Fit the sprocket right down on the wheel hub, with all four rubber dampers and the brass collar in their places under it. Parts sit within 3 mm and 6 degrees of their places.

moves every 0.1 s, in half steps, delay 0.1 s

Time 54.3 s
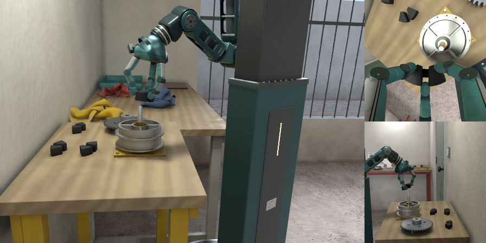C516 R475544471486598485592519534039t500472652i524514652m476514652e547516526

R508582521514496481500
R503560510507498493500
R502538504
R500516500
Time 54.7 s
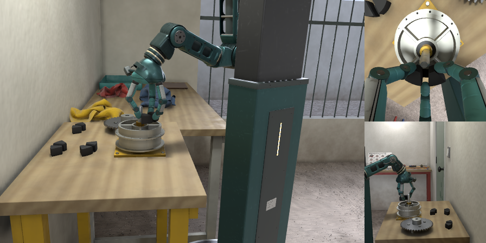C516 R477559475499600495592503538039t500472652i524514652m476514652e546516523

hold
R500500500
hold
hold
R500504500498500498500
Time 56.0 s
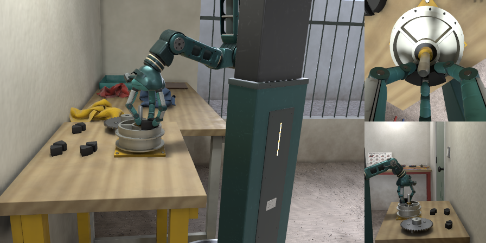C516 R477563475499600494593503538039t500472652i524514652m476514652e546516524

Rt500499500i501500500m499500500
Rt500499500i501501500m499501500
Rt500498500i501501500m498501500
Rt500497500i502501500m498501500
Ri502501500m497502501
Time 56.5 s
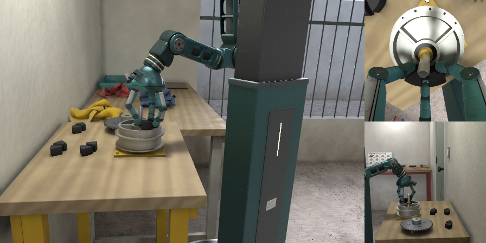C516 R477564475499600494593503538044t500470652i526515652m474515652e546516524

hold
Rt500499500i501501500
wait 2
R500490500
R500480500
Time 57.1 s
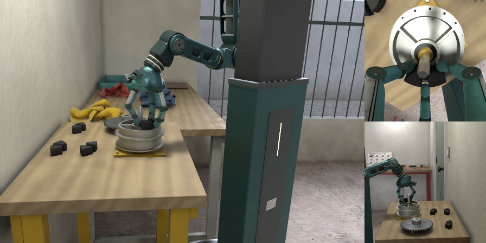C516 R477564475499600494593503538048t500468652i528516652m472516652e547516524

R500476498
R504480496502500500500t500502500i498499500m502499500
R509484493504500498500t500503499i496498499m504497499
R515490487506500498500t500502500i499499500m501499500
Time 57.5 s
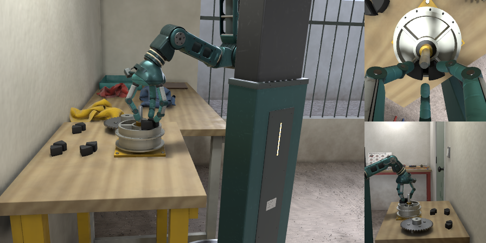C516 R478559474499600495593503538046t500469652i527516652m473516652e546516523

R517498483506500498500t500502500i497498499m503498499
R519506484508500499500t500500501i501500501m499500501
R515512487
R509518493t500499500
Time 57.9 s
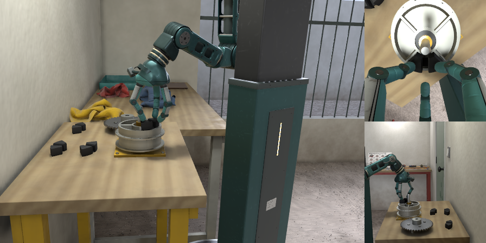C516 R482559471500600500593500538043t500471652i526515652m474515653e543517523

R504524498
R504528500
R504530498
R504528498t500498501
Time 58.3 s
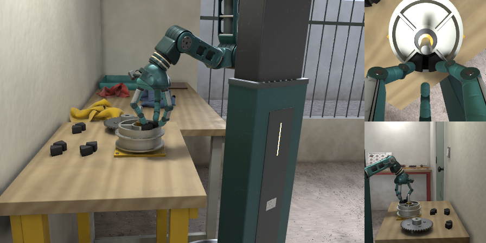C516 R482563471499600500593501538043t500471652i526515652m474515653e544516524

R502524500
R502524500
R502524500
Ri501501502
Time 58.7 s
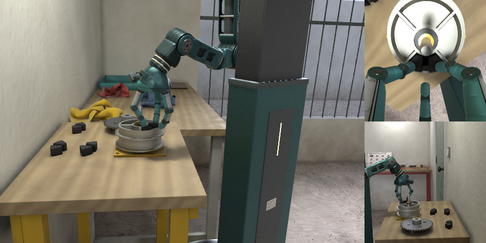C516 R482563471498600500593502538043t500470652i526515651m474515653e544516524

hold
hold
R502498498498502498500t500491501i507504502m495503499
R498470496494504502500t500490502i508505503
R484444481483506517500t500492501i509505502
